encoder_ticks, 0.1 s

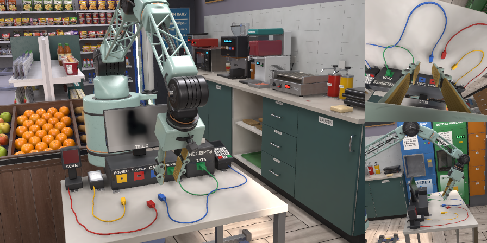R joints -3 63 68 0 79 -1, 843 46 92, -50 -3 -87, 8 -100 -1, 44. Torso joints 251. Base. Camera 1911 -269 543, -92 31 -24, 33 94 -3
2010,2760,2823,2046,2951,2036,44,251,0,0,2048

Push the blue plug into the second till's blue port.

2017,2782,2786,2033,2962,2024,44,251,0,0,2048
